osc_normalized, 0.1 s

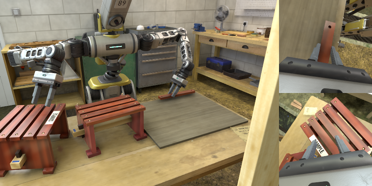R 455 -426 227, 40 -41 -82, -71 -71 0, 60. L 232 323 43, 0 -54 -84, -100 -2 0, 33. Base. Camera 1317 -362 580, -85 36 -38, 39 92 -2

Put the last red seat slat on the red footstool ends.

[0.000, 0.000, 0.000, 0.000, 0.000, 0.000, -0.09, 0.034, -0.080, 0.084, 0.000, 0.000, 0.000, 0.99, 0.000, 0.000, 0.000]
